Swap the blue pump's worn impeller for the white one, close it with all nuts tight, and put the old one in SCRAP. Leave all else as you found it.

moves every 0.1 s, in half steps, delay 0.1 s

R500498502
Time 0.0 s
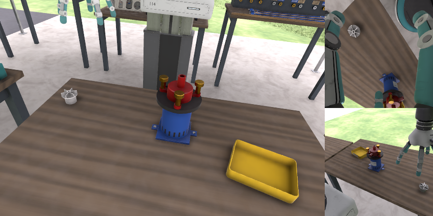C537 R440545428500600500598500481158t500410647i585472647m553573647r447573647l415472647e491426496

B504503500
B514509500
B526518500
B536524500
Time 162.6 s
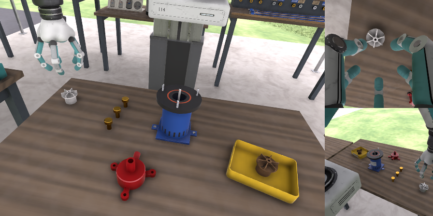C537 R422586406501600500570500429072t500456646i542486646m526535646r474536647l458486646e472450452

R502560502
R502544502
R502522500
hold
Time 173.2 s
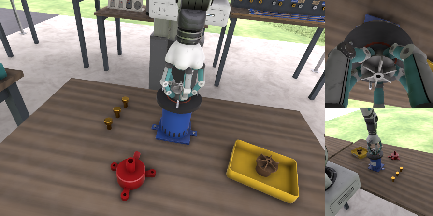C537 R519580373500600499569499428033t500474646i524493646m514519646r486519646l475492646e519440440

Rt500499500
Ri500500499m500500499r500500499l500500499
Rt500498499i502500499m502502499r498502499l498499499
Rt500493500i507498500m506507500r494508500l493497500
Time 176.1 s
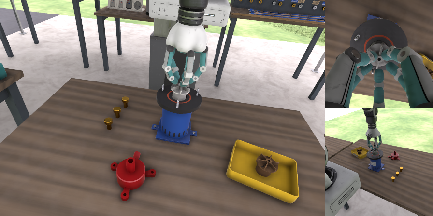C537 R518569373500600500569500428019t500484647i517495647m511515647r489515647l483495647e519435447

Rt500501500i498501499m499498499r501499499l503501499
Rt500508496i489503494m494491494r506492494l511503494
R498502502t500501500i498500500m499498500r501498500l501500500
R498508502t500499501i500500501
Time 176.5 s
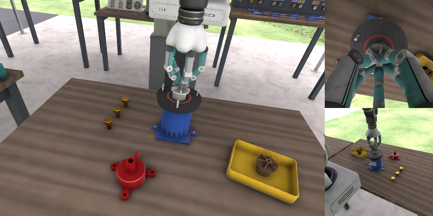C537 R518569373500600500569500428008t500488645i512496645m507510644r493510644l489497645e519435447

R498512502l497499502
R498512502
R498512504
R500514504t500499500
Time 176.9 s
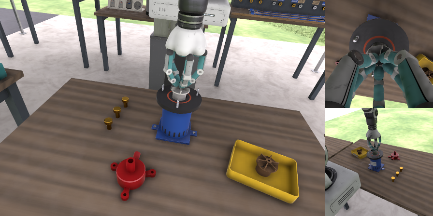C537 R518571373500600500569500428012t500486646i514496646m509512647r491511647l486496647e519436445

R500520502
R500522502r500501500
R498522504
R498522504t500499501i501500501
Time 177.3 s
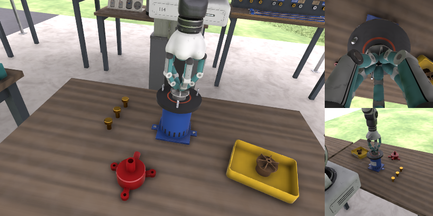C537 R518574373500600500569500428012t500486646i513495646m508511646r492511646l487496646e519438443

R498520504t500498501
R500520504
R500520504m501501501
R498522504m501502501
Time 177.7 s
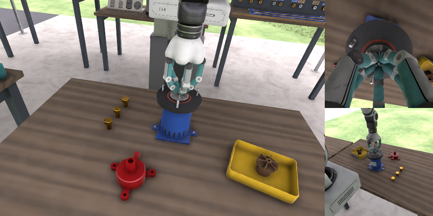C537 R518577373500600500569500428012t500486646i513495646m508511646r492511646l487495646e519439442

R498518504i502501501
R498518504
hold
Rr500501501l498500501
Rm501503501
R498512502t500493501i507499501m504506501r497504501l494498501
R498500504t500488501i512498501m506510501r494508501l489497501
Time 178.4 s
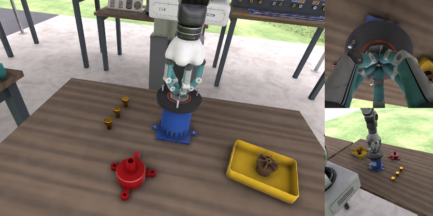C537 R518578373500600500569500428013t500486646i513495646m509512646r492511646l487495646e519439441

R498486504t500483501i517497501m509514501r491513501l484495501
R498472504t500482501i514496501m509513501r489515501l483495501
R498458502t500490500i509496500r493510500l489496500
R496452500t500494500i507496500m505506500r494507500l492497500
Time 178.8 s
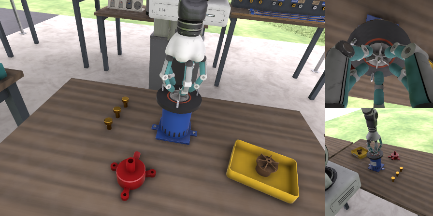C537 R518572373500600500569500428049t500466647i529491647m518526647r482526647l470490647e519437445

R487454486t500494500i508496500m505506500r495506500l493498500
R475460467t500492500i510496500m506508500r494508500l491497500
R462472445500502500500t500490500i511496500m507509500r494509500l490497500
R449486428500504500500t500489500i511497500m507509500r493510500l489496500
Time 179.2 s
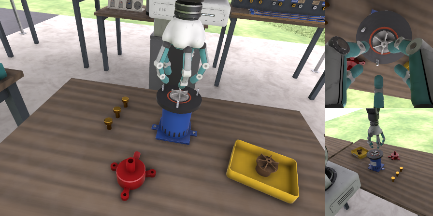C537 R515565368500600500569500428064t500459647i538487647m523532647r476532647l462488647e518436446

R439496414500504500500m505507500
R437500408
R434502406498504500500
R434506406
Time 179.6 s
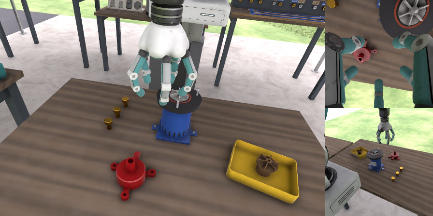C537 R502564349500600501567500426083t500450647i547485647m529540647r471540647l453484647e513445435

R439524412498504500500
R445550424
R460574443498504502500
R477588467498504502500
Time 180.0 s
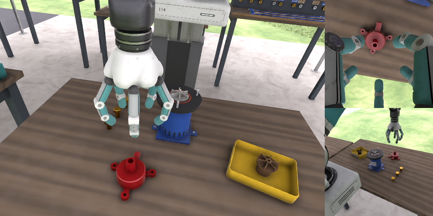C537 R489572330500600501565500424084t500450647i547485647m529540647r471541647l453484647e507462422

R490590488498504500500
R496580498
R500564502498502500500
R500548502
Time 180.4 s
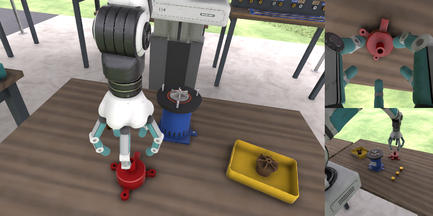C537 R487592327500600500563500422084t500450647i547485647m529540647r471541647l453484647e504479414

R500532504
hold
R500500502
hold
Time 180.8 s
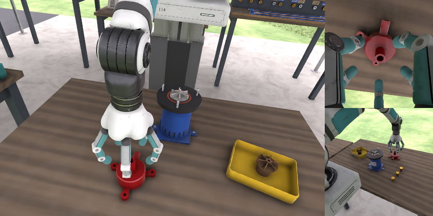C537 R487596327500600500563500422084t500450647i547485647m529540647r471541647l453484647e504481413

hold
R500512502
R502526500
R504536500
R502538500
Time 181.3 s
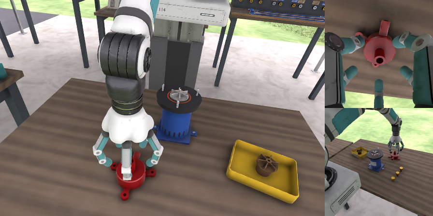C537 R488600327500600500563500422084t500450647i547485647m529540647r471541647l453484647e504483413

R500542502
R500540502
R500532502
R498522502
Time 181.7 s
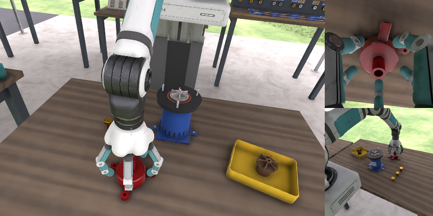C537 R488610327500600500563500422084t500450647i547485647m529540647r471541647l453484647e504491411

R498510502
hold
hold
hold
hold
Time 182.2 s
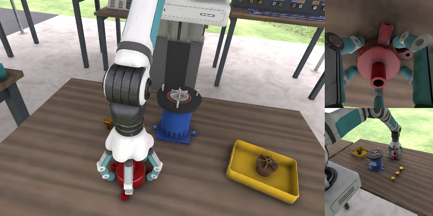C537 R488612327500600500563500422084t500450647i547485647m529540647r471541647l453484647e504492410

Rt500504500i496501500m498497500r502497500l504501500
Rt500506500i495501500m497495500r503496500l505502500
Ri495501500r503496500l505502500
Rt500506500i495502500m497495500r503496500l505502500
Rt500506500i495502500m496495500r503496500l505502500
Rt500506500i494502500m496495500r503496500l505502500
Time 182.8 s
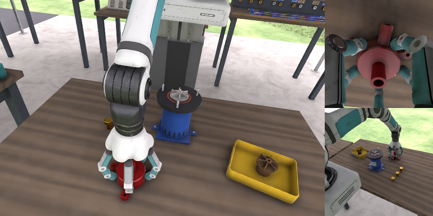C537 R488612327500600500563500422072t500457647i542487647m526535647r474536647l458486647e504492410

Rt500502499i498500499m498498499r501499499l502500499
Rt500510497i487504496m492489496r508489496l513504496
Rt500519493i476507490m485479490r515480491l524507490
Rt500524490i469510486m481473486r519474487l531510486
R500494502
R500486502t500523491l530509487
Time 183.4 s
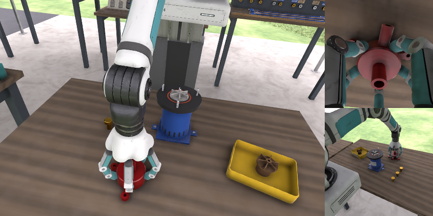C537 R488612327500600500563500422067t500459646i539488646m524534646r476534646l461488646e504493410

R498472502
R498458502
R498440502
R500424504
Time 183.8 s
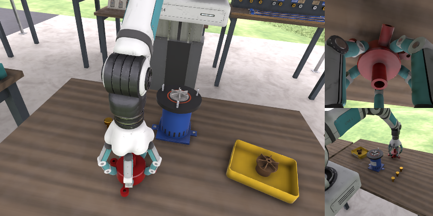C537 R488604327500600500563500422067t500459646i540488646m524534646r476534646l461488646e504486412

R500406502
R498394502
R500384504
R502378510
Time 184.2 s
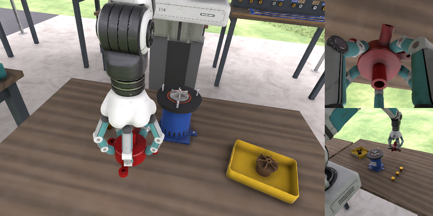C537 R488582327500600500563500422067t500459646i540488646m524534646r476534646l461488646e505472417

R515384527i469508487m482473486
R532400553
R547428578
R558460594
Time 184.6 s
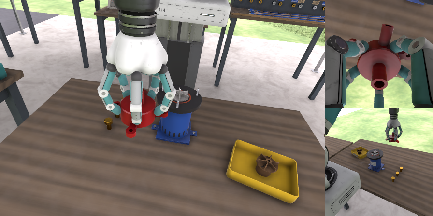C537 R493562335500600499563500422067t500459646i539488646m524534646r476534646l461488646e508458424

R564484602
R566496606
R564498604
R558498598
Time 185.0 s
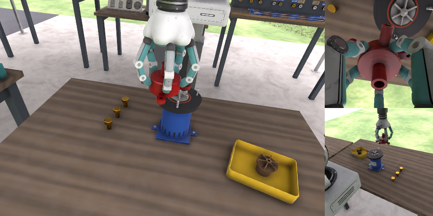C537 R509559359500600499563500422067t500459646i539488646m524534646r476534646l461488646e516438443

R549508582
R536526563
R521538539
R509538518
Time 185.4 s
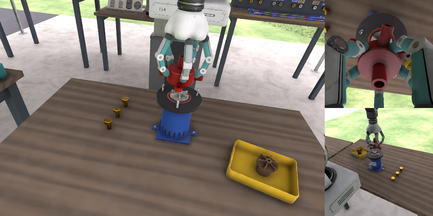C537 R518564373500600500563500422067t500459646i539488646m524534646r476534646l461488646e519434449

R502528508
R498512504
hold
R498496502
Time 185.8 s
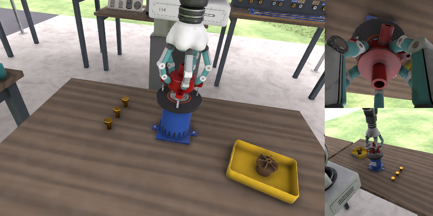C537 R518568374500600500563500422067t500459646i539488646m524534646r476534646l461488646e519435448

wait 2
R498502502
R496508504
R496510504
R498508502
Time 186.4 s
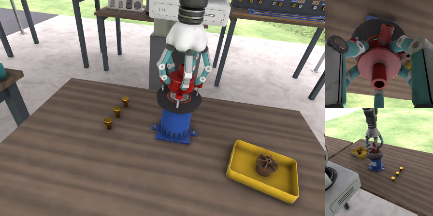C537 R518569374500600500563500422067t500459646i539488646m524534646r476534646l461488646e519435447

R498508502
R498508502
R498512504
R498512502
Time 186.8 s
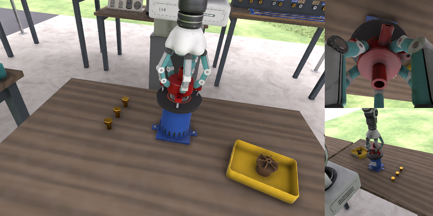C537 R518571374500600500563500422067t500459646i539488646m524534646r476534646l461488646e519436446

R498514502
R498512502
R498512502i469507487m482472486l529509488
R498510502
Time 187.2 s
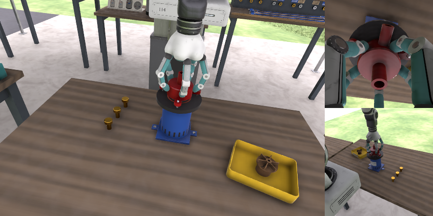C537 R518575374500600500563500422067t500459646i539488646m524534646r476534646l461488646e519438444

R498508502
R498504502
hold
hold
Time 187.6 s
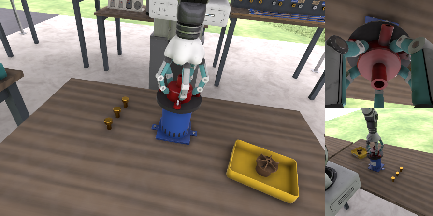C537 R518577374500600500563500422067t500459646i539488646m525534646r476534646l461488646e519439442

Rt500512496i484504495m490485494r510487495l515505495
Rt500499500i499500500m500499500r500499500l501500500
Ri501500500m500501500r499500500l499500500
Rr500501500
Rt500500499m500501500r500501500
Rt500499500i500499500l499500500
Rt500495500i504498500m503503500r497503500l496498500
Rt500495500i505498500m503503500r496504500l495498500
Rm502503500r497503500l497498500
Rt500499500i501499500m500501500r499501500
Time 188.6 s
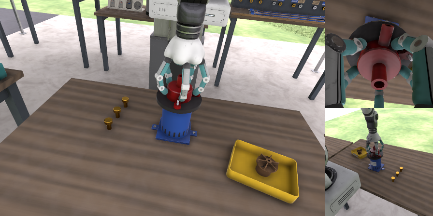C537 R518577374500600500563500422078t500453646i544486647m528538647r473538646l456486646e519439442

hold
Rr500499500
R500494502
R500490502
R498482504
